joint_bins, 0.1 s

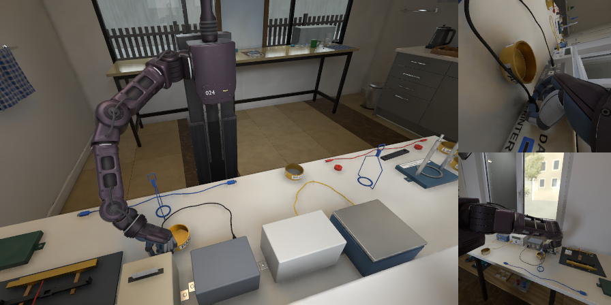R joints 75 43 -125 51 2 39 28, 581 -278 36, 52 1 -86, -2 100 -1, 2, tips 16 28 91, 18 47 92, 5 38 53, -8 36 47, -19 35 43. Torso joints 730. Base. Camera 926 -157 616, -79 19 -58, 26 97 -4

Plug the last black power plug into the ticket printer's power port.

128 127 128 127 128 129 128 0 128 129 127 128 127 127 128 128 128 128 128 128 128 128 128 128 128 128 128
